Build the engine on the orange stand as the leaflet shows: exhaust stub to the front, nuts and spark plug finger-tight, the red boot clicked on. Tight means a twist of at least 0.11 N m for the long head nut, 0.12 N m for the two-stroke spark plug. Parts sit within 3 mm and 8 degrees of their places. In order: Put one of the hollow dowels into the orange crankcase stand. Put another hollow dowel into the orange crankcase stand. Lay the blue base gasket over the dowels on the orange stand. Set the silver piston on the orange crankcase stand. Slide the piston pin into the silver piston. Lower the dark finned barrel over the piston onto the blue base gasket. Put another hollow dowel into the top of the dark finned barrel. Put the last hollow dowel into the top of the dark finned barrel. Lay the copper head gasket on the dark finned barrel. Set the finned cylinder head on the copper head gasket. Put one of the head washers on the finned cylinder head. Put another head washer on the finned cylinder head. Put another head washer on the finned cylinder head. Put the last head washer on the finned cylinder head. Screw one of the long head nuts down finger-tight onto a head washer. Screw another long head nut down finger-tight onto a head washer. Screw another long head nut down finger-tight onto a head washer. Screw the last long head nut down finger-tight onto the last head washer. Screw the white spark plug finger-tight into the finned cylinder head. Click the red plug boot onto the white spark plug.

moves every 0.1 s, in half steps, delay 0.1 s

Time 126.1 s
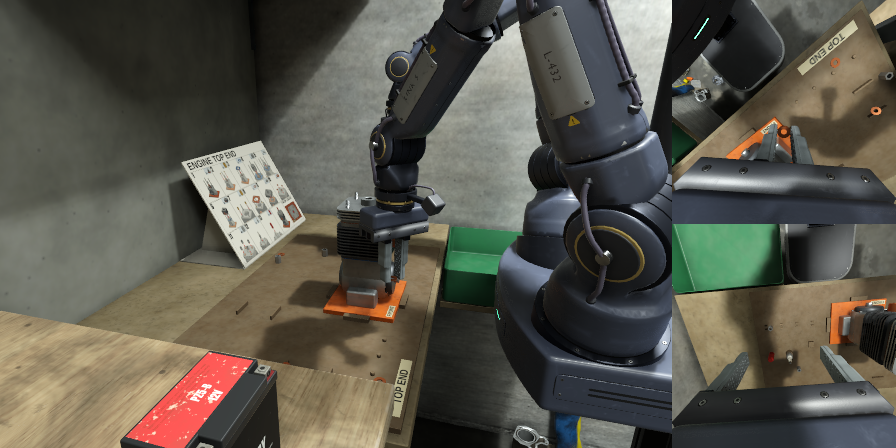C518 R538550508500600499470499405102e607459485 L524578421499600500411500454018e549463372

L498402522
L497406531
L496410545
L495420556
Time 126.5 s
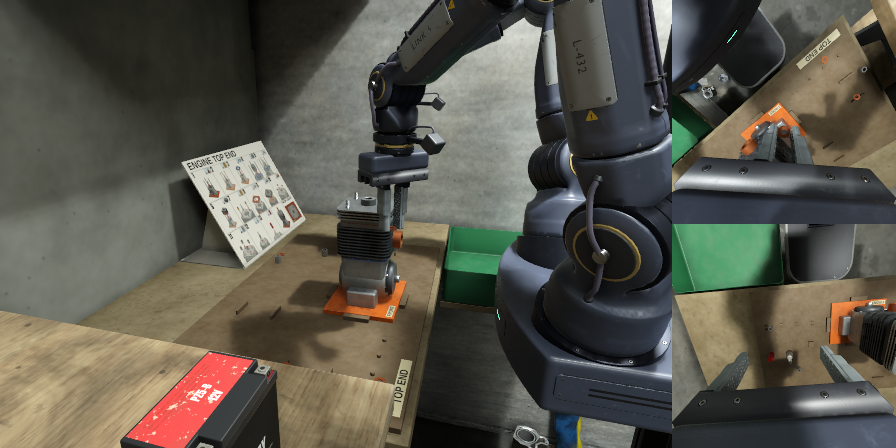C518 R538550508500600500470499405102e607459485 L523557425499600500411500454018e556460365

L494442561
L494468561
L495500547
L498524527
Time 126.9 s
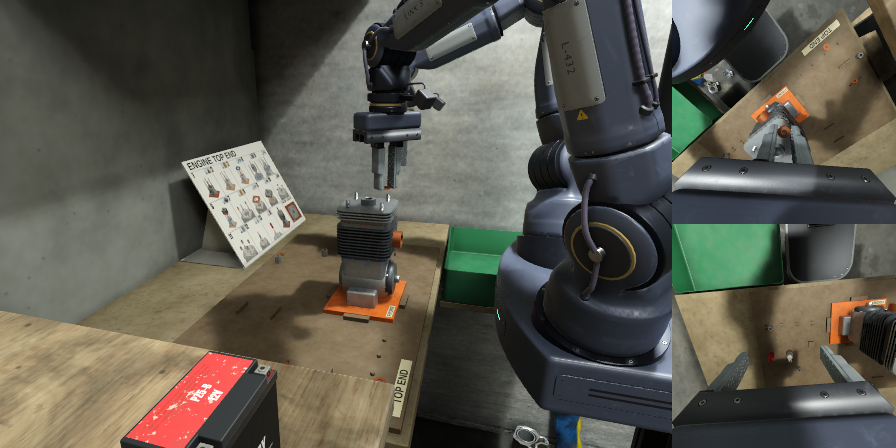C518 R538550508500600500470500405102e607459485 L522543438500600500411500454018e555460371

L500528511
L501522502
L501510497
hold
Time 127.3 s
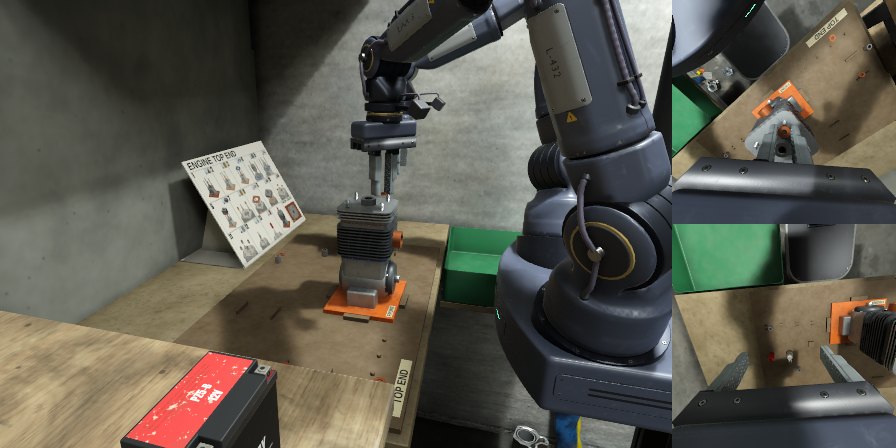C518 R538550508500600500470499405102e607459485 L521549442500600500411500454018e553462376

hold
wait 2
L501506497
L501512497
L501514497
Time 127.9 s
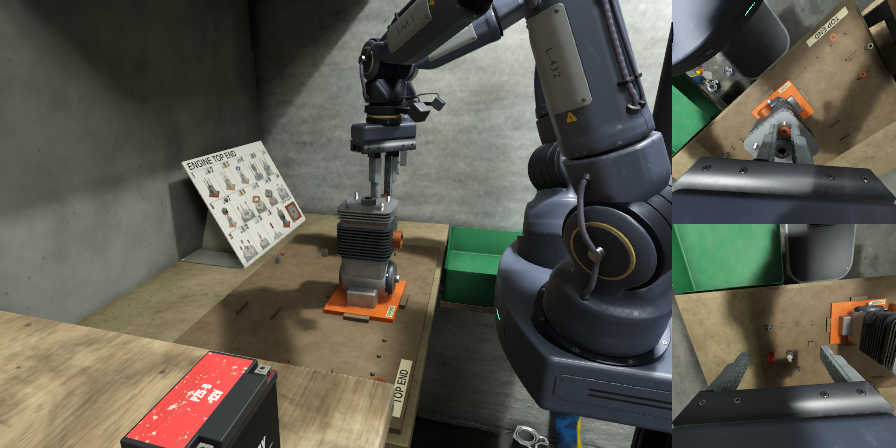C518 R538550508500600500470499405102e607459485 L521549442500600500411500454018e553462376

L501512497
L501508497
L501504497
L502502499
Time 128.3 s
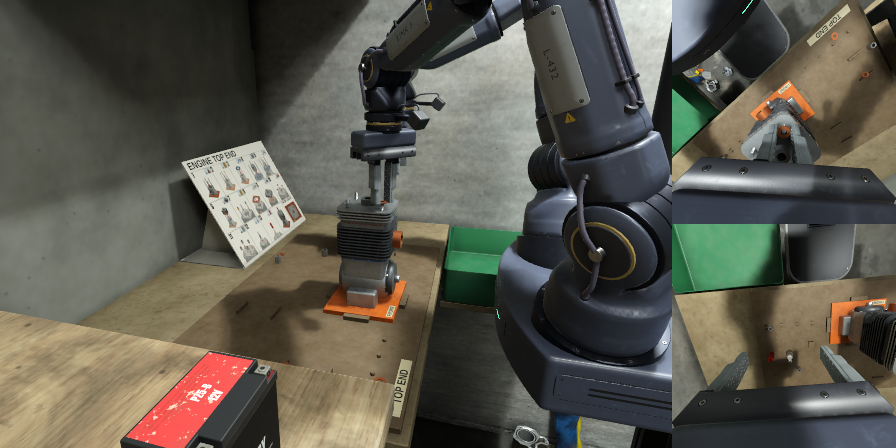C518 R538550508500600500470499405102e607459485 L521552442500600500411500454018e552462377

hold
hold
L501498497
L501500497
L501504497
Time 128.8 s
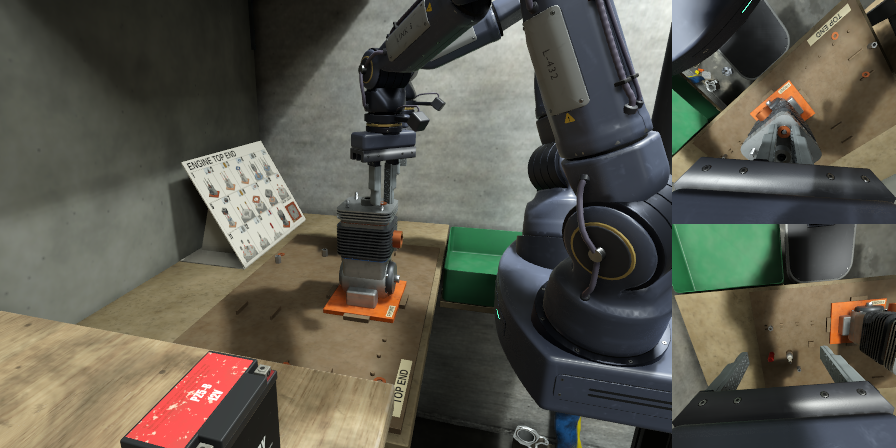C518 R538550508500600500470499405102e607459485 L521553442500600500411500454018e552462377

L501508497
L501510497
L501510497
L501506497
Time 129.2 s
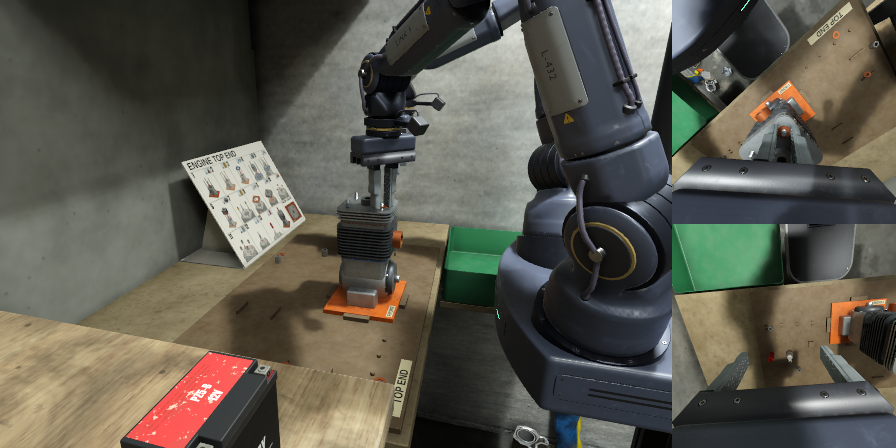C518 R538550508500600500470499405102e607459485 L521555442500600500411500454018e552463377

L502502499
L502500499
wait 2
L501500497500500500508
hold
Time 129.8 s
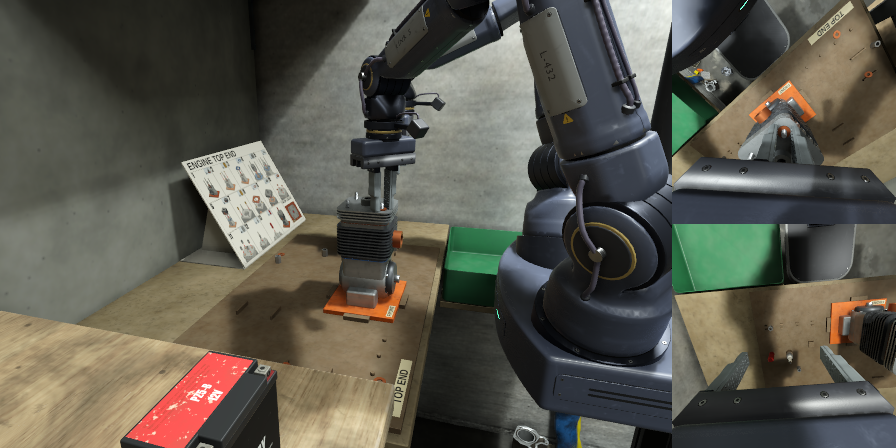C518 R538550508500600500470499405102e607459485 L521555442500600500411500454018e551463378

hold
hold
hold
hold
L502486499
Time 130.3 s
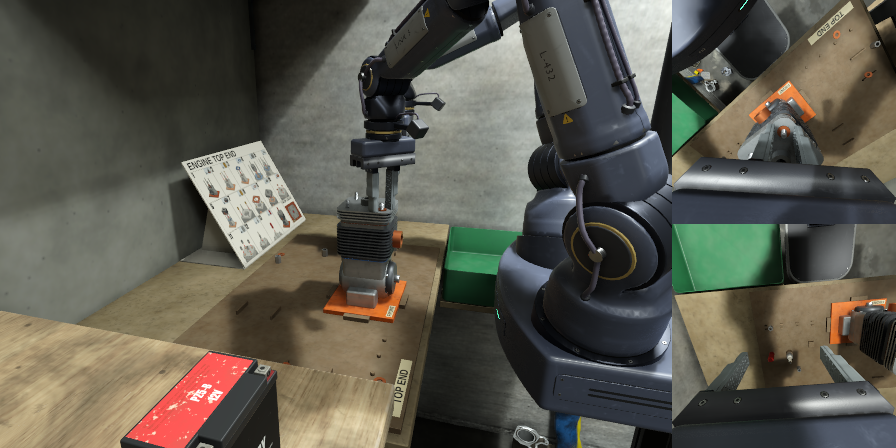C518 R538550508500600500470499405102e607459485 L521556442500600500411500454026e551463378

L501472497
L501464491
L501468480
L497484456
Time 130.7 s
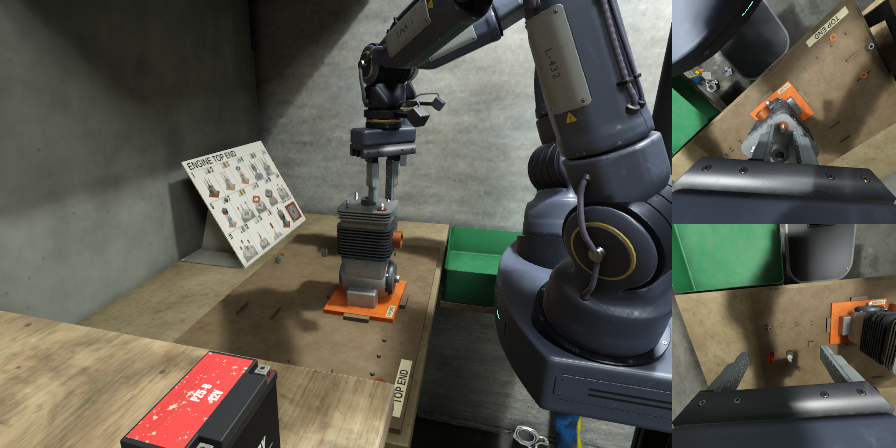C518 R538550508500600499470499405102e607459485 L521549440500600500411500454026e553461375

L494504427
L492522406
L490534400
L491542402
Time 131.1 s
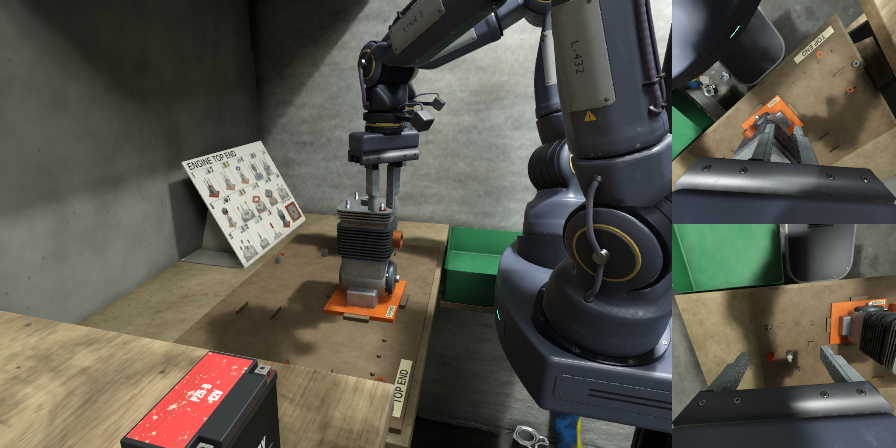C518 R538550508500600499470499405102e607459485 L519552425500600500411500454026e555460365

L491550402
L493554408
L492560411
L493566419
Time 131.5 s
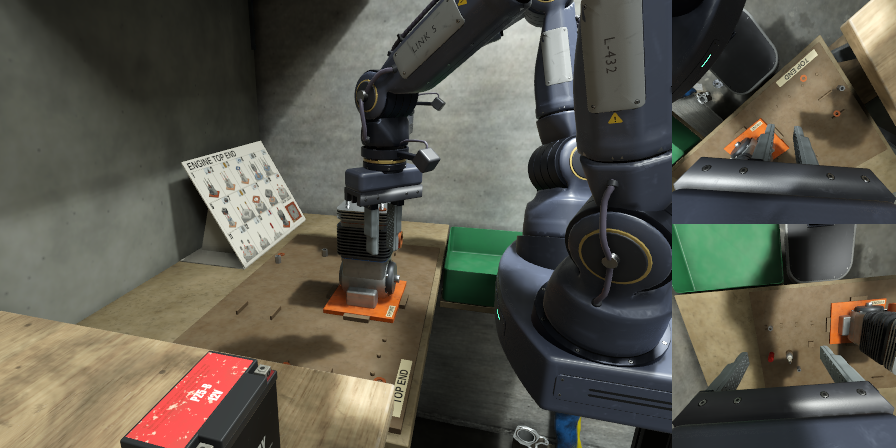C518 R538550508500600499470499405102e607459485 L517564404500600500411500454026e558460355

L493572423
L495580433
L495584446
L498580464
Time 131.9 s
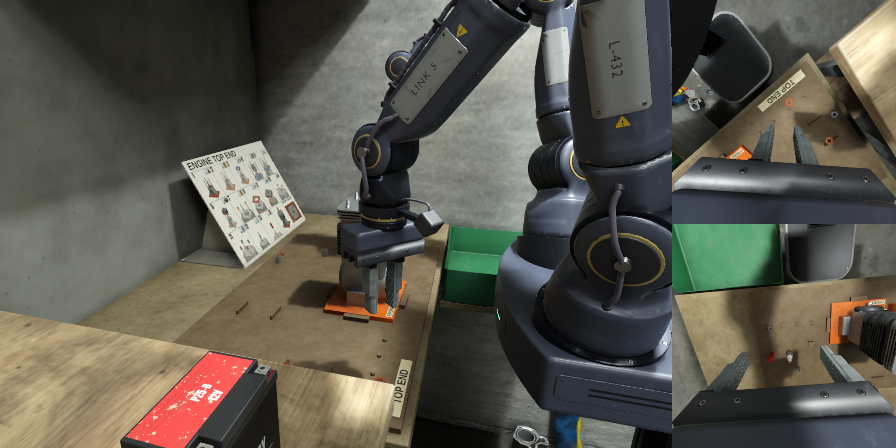C518 R538550508500600500470499405102e607459485 L516581389500600500411500454026e553461353

L501568480
L501546493
L501528497
L502512499
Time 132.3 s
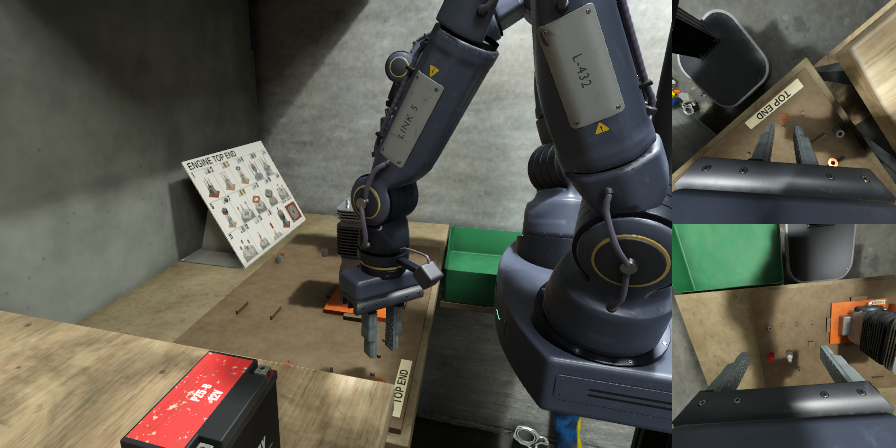C518 R538550508500600500470500405102e607459485 L515594385500600500411500454026e543466359

hold
hold
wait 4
L500500500
hold
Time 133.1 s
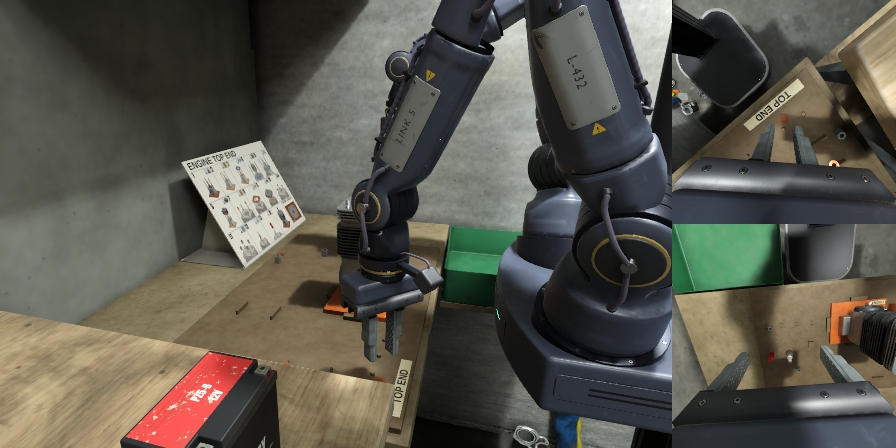C518 R538550508500600500470500405102e607459485 L515595385500600500411500454026e541466360

hold
hold
L502508499
L503520501
L502534499
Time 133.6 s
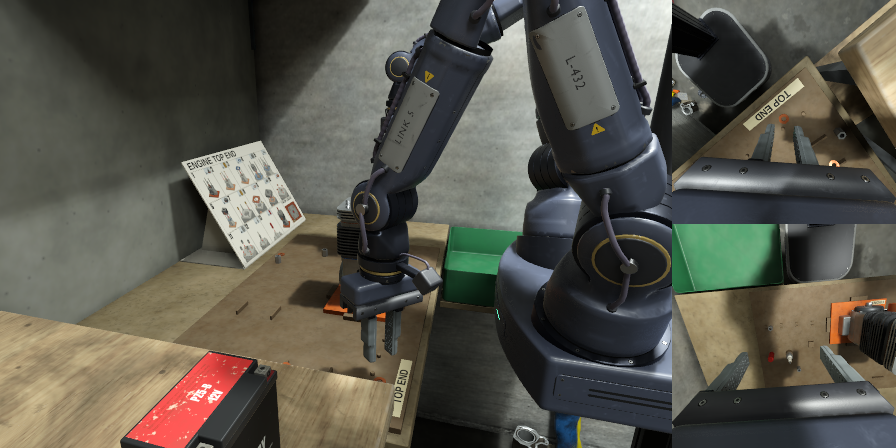C518 R538550508500600500470500405102e607459485 L515596385500600500411500454026e541467361

L502542499
L502540499
L502532499
L502522499
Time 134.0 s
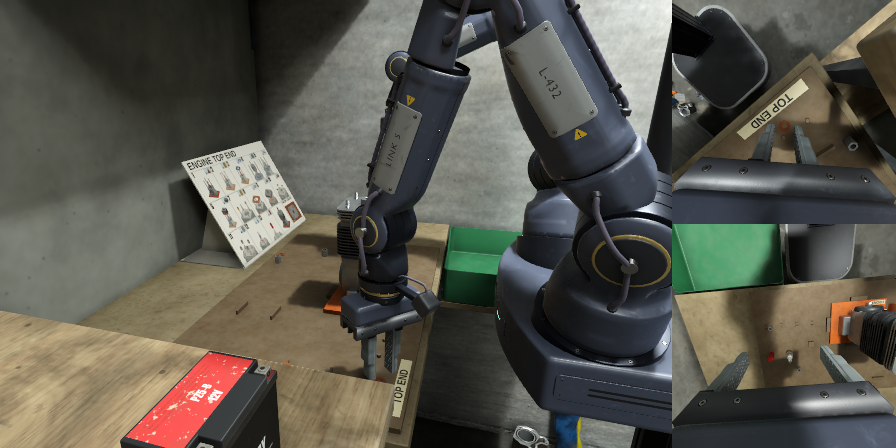C518 R538550508500600500470500405102e607459485 L515605385500600500411500454026e532473368

L502512499
hold
hold
L502502499500500500497
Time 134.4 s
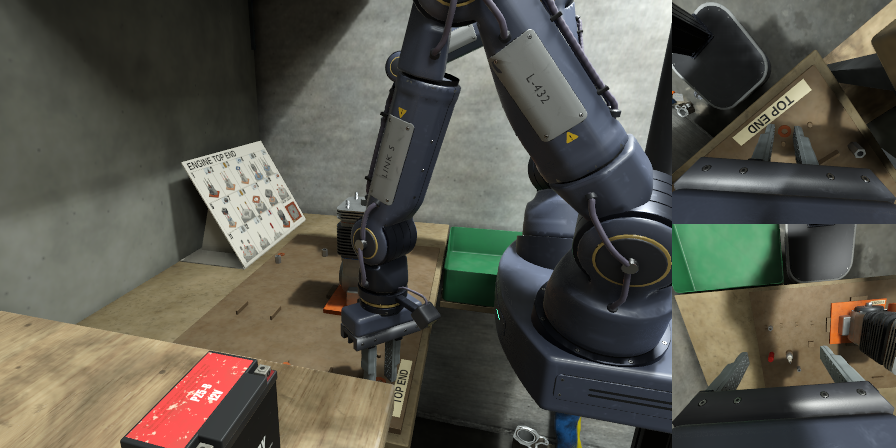C518 R538550508500600500470500405102e607459485 L515607386500600500411500454026e531473369

hold
hold
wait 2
L499502498500500500497
hold
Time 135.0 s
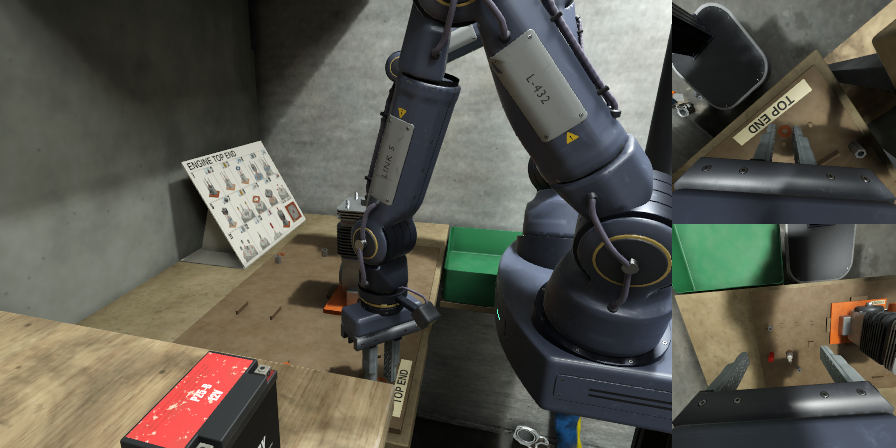C518 R538550508500600500470499405102e607459485 L515607386500600500411500454021e531474369

L499502498500500500497
hold
L502502499500500500497
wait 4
L502488499
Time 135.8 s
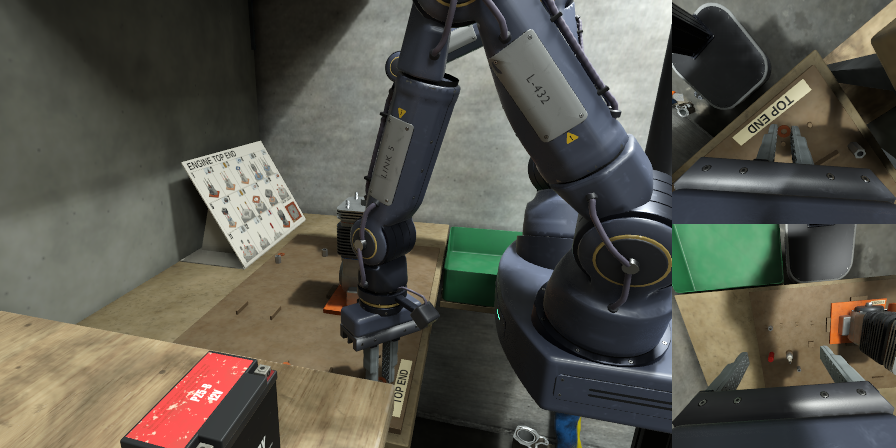C518 R538550508500600500470500405102e607459485 L515607386500600500411500454018e531474369

L502472499
L501444504
L501422513e560458463
L497408525e570460465
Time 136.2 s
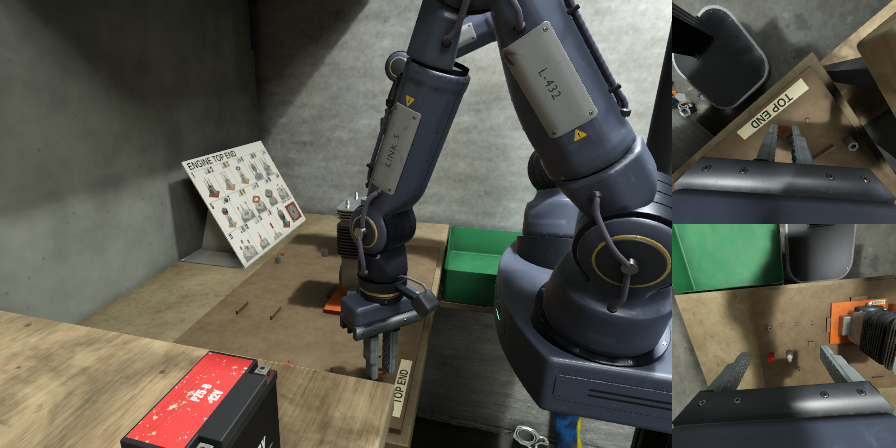C518 R538550508500600500470500405102e607459485 L515601386500600500411500454018e536470364

L494404539e563468470
L493406552
L492408561
L493418568
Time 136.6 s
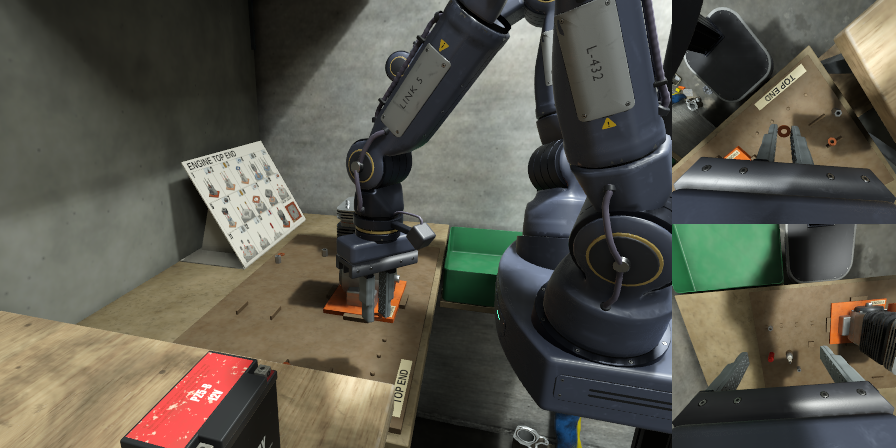C518 R538550508500600500470500405102e607459485 L514580394500600500411500454018e550462358

L491420573
L488426578
L489430584
L489436586
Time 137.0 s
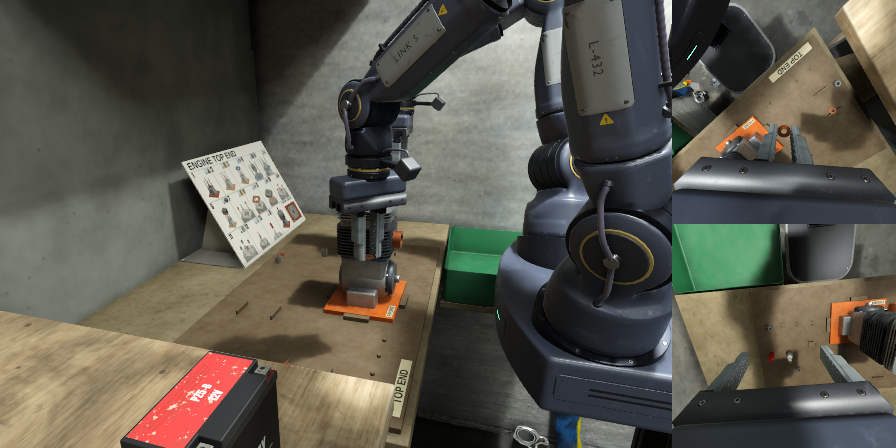C518 R538550508500600500470500405102e607459485 L511563409500600500411500454018e553461360

L488440587
L487444591
L487452591
L489462586
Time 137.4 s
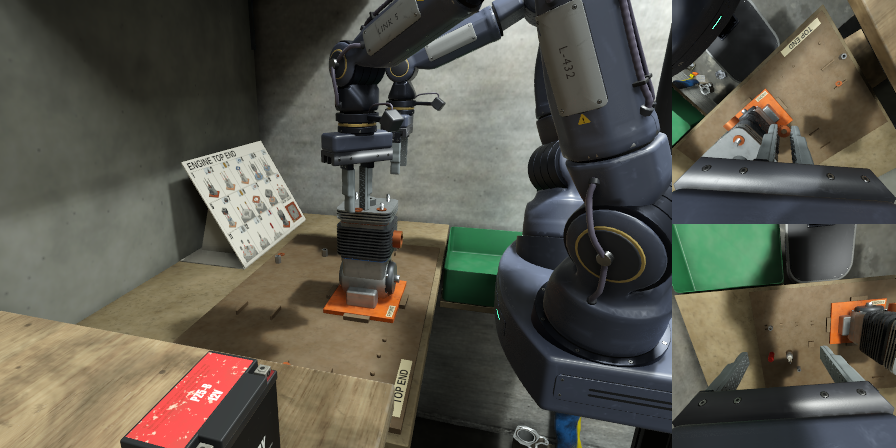C518 R538550508500600500470500405102e607459485 L508550429500600500411500454018e551462370

L491476575
L493496552
L494514533
L497522514
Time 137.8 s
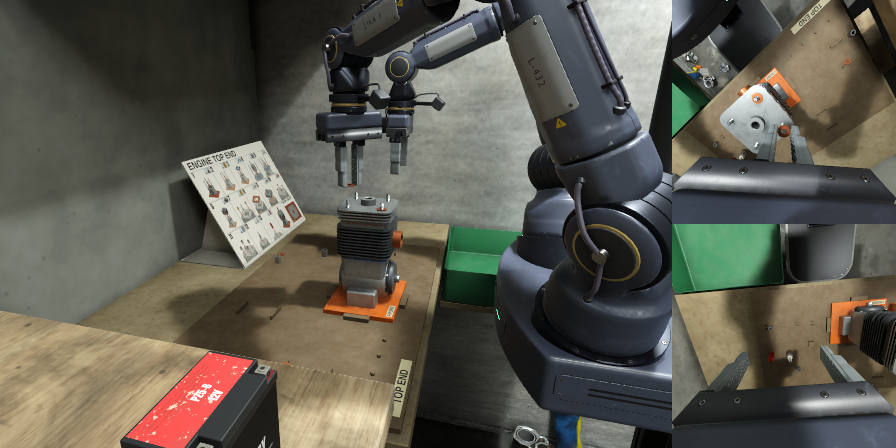C518 R538550508500600500470500405102e607459485 L506545446500600500411500454018e546466383

L501522502
L501512497
hold
L501500497
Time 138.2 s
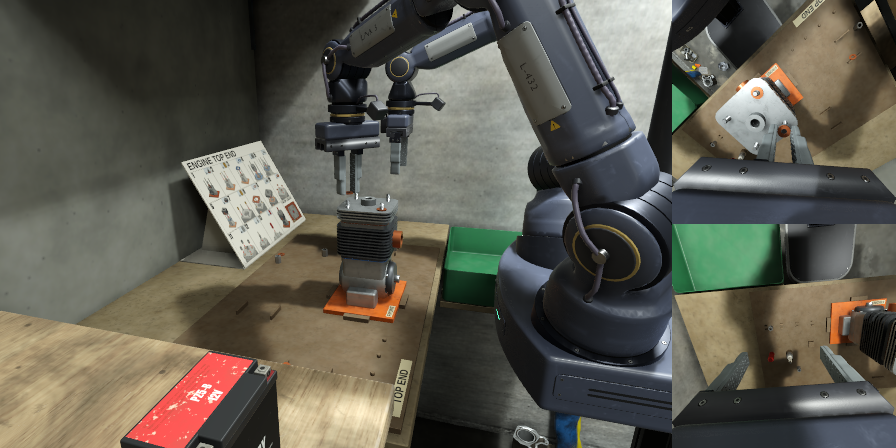C518 R538550508500600500470499405102e607459485 L505549447500600500411500454018e545467384

hold
hold
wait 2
L501504497
L501510497
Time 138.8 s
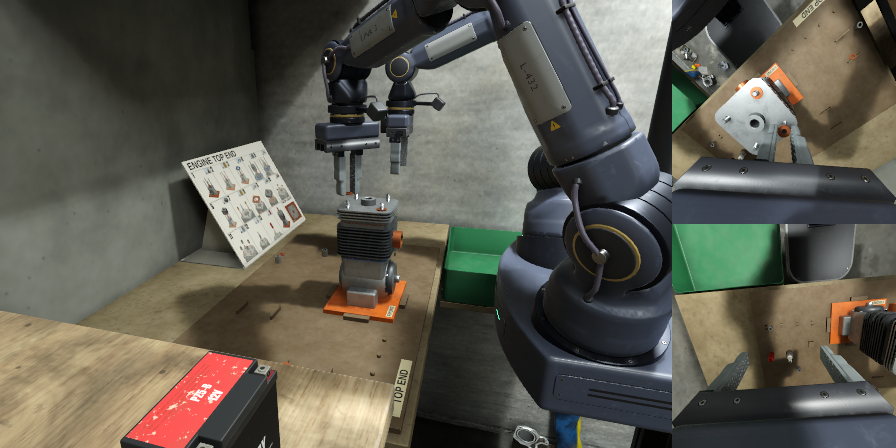C518 R538550508500600500470499405102e607459485 L505549447500600500411500454018e545467384

L501514497
L501512497
L501508497
L501504497
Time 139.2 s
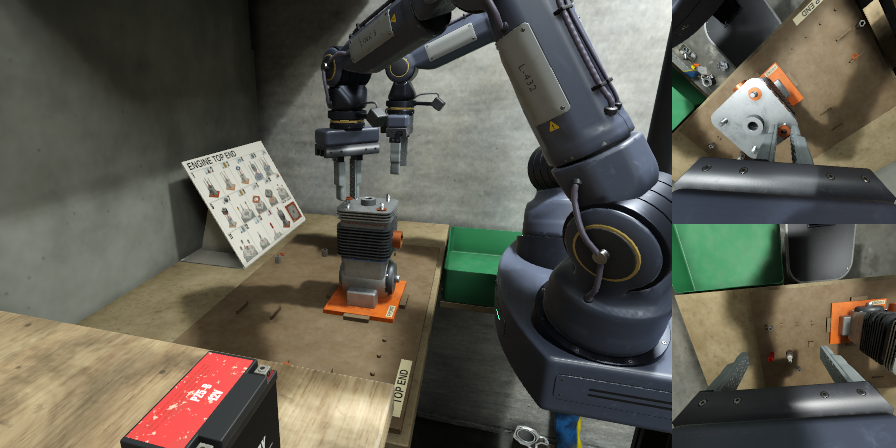C518 R538550508500600500470499405102e607459485 L505552447500600500411500454018e545467384

hold
hold
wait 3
L503498497
hold
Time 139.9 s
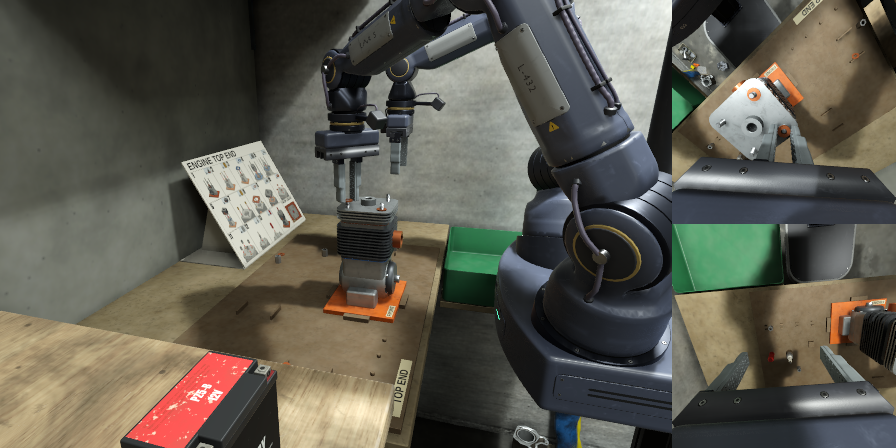C518 R538550508500600500470499405102e607459485 L505552447500600500411500454018e545468385

hold
hold
L501504497
L501510497
L501512497
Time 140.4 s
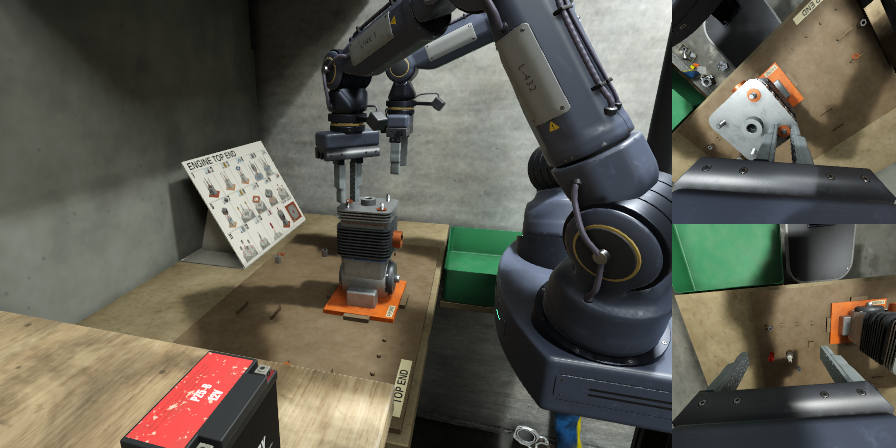C518 R538550508500600500470499405102e607459485 L505554447500600500411500454018e544468385

L501508497
L502506499
L502504499
hold
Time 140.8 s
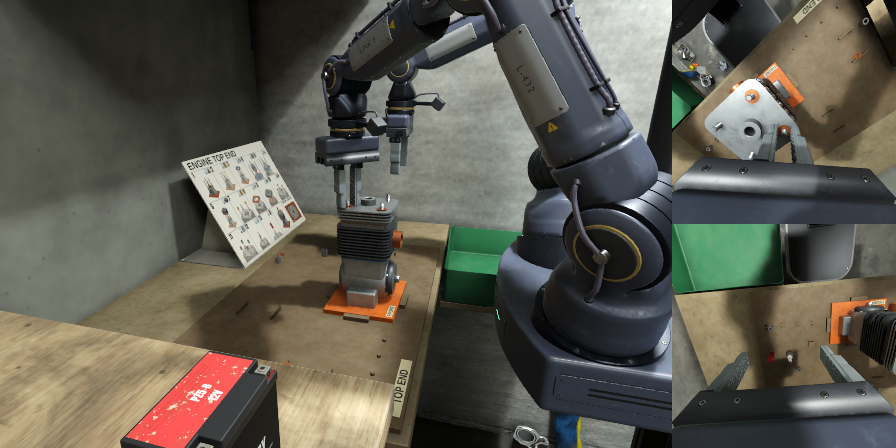C518 R538550508500600500470499405102e607459485 L505555447500600500411500454018e544468385

hold
hold
L501498497500500500508
hold
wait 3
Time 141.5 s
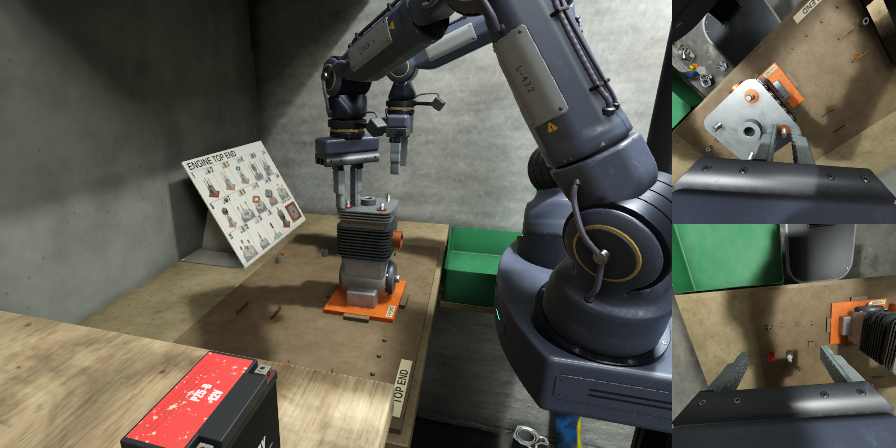C518 R538550508500600500470499405102e607459485 L505555447500600500411500454026e544468385

hold
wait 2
R488498498 L503488497
R470500501 L503474497
R443504503 L501464493
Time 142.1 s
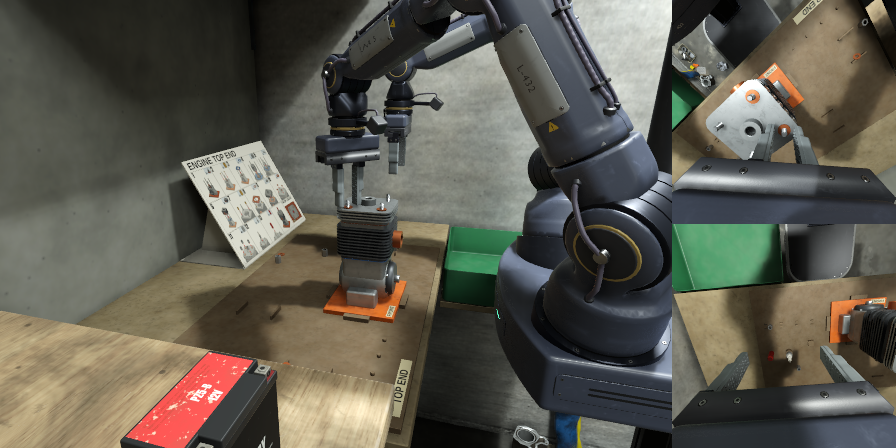C518 R536550508500600500470500405102e606460485 L506554447500600500411500454026e544468385

R421506506503500501484 L500460483
R403510507e404522487 L497470454
R393516507501500504464e396532488 L496480426
R391522507 L496492405
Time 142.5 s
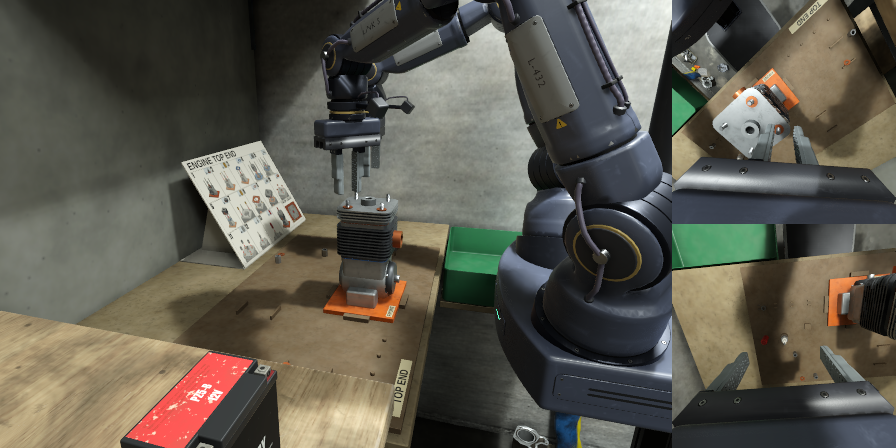C518 R518552510500600500470500405102e589463484 L505547440500600500411500454026e546465380

R395526508501500504460 L496502398
R397532507502500506460 L495506396
R398536509502500506460 L496508398
R398544509500500504471 L497510396
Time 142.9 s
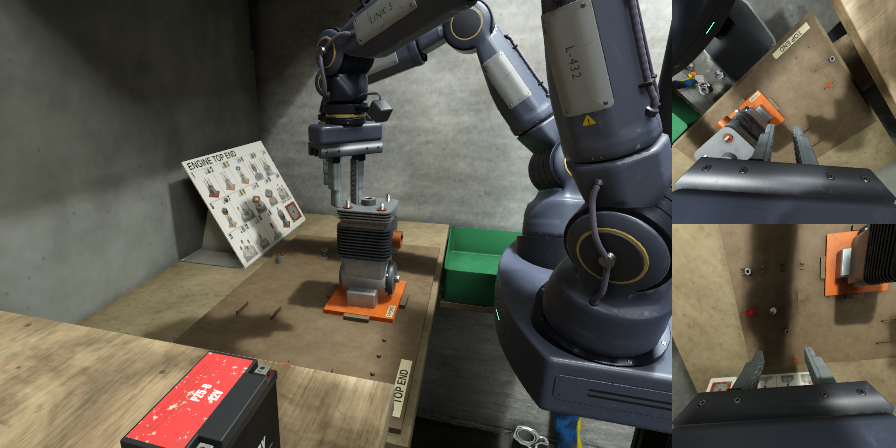C518 R495558512497600501470500405050e568473483 L504547419500600500411500454026e551462365

R402550509500502504500 L496510400
R409558509502500506500 L498506415
R415568508 L498504430
R428578508501500504500 L498502453
